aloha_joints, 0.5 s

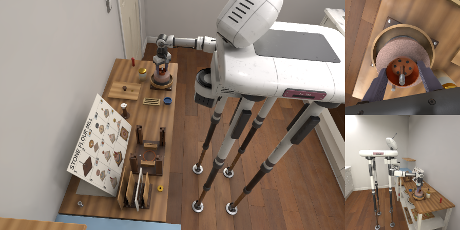R joints 111 95 -94 105 -86 85 -135, 496 -421 113, -1 0 -100, 78 62 -1, 56. Torso joints 659. Base. Camera 387 745 1073, 1 -63 -77, -100 -8 5
[1.935, 1.663, -1.648, 1.835, -1.502, 1.481, -2.352, 0.51, 0.659, 0.000, 0.000, 0.000]

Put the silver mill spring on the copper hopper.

[1.935, 1.662, -1.650, 1.835, -1.503, 1.480, -2.352, 0.62, 0.658, 0.000, 0.000, 0.000]
